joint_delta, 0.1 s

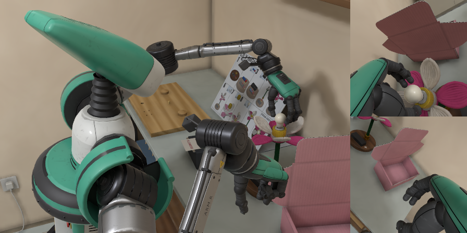R joints 145 110 -86 141 109 -98 19, 278 -319 1135, -1 0 -100, 96 30 -1, 37, tips 15 21 124, 24 73 126, 6 73 126, -10 40 66, -21 39 60. L joints 109 34 -89 74 115 -67 -31, 589 72 1063, 0 1 -100, -36 93 1, 42, tips 15 -18 124, 24 -75 125, 6 -75 125, -10 -41 61, -21 -39 55. Torso joints 235. Base. Camera -39 -837 1649, 26 84 -47, 95 -32 -4

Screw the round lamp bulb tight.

R502498503498502498501501t500500500i501499500r500500500l500500500 L585540402636351599889501t500499500i500500500m500500500r500501504l500500503 T498 B500500500
